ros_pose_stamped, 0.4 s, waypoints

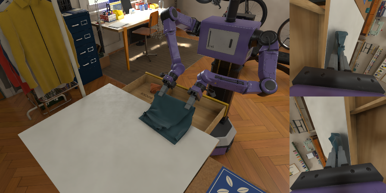R 608 -137 882, 83 -1 -56, -56 0 -83, 9. L 612 56 882, 83 0 -56, 56 0 83, 9. Base. Camera 1336 416 1567, -58 -55 -60, -66 75 -5
right_pose: {position: {x: 0.6082, y: -0.1375, z: 0.8817}, orientation: {x: -0.621, y: 0.628, z: -0.334, w: 0.328}}
right_gripper: {position: 0.0086}
left_pose: {position: {x: 0.6120, y: 0.0563, z: 0.8817}, orientation: {x: 0.625, y: 0.624, z: 0.330, w: 0.332}}
left_gripper: {position: 0.0090}
base: {forward: 0.0000, left: 0.0000, turn_left: 0.000}

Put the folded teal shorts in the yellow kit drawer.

right_pose: {position: {x: 0.5865, y: -0.1365, z: 0.9817}, orientation: {x: -0.685, y: 0.695, z: -0.156, w: 0.153}}
right_gripper: {position: 0.0041}
left_pose: {position: {x: 0.5899, y: 0.0551, z: 0.9817}, orientation: {x: 0.692, y: 0.689, z: 0.155, w: 0.153}}
left_gripper: {position: 0.0045}
